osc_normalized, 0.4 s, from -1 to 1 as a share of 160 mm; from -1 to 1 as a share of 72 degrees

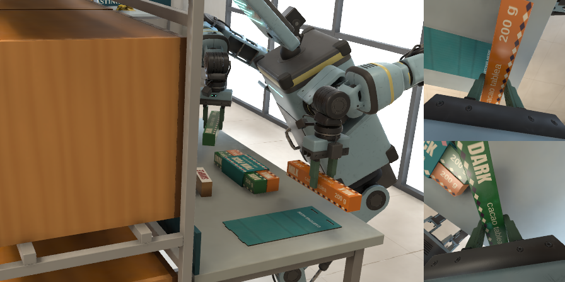R 397 55 97, 0 -1 -100, 96 -28 0, 39. L 212 564 104, 0 1 -100, -96 -29 -1, 39. Base. Camera 762 1851 656, -19 -93 -32, -98 18 5

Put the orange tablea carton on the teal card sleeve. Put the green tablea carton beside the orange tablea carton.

[-0.001, 0.003, -0.004, 0.002, -0.003, 0.005, 0.35, -0.009, -0.007, -0.302, 0.000, 0.000, -0.006, 0.35, 0.000, 0.000, 0.000]
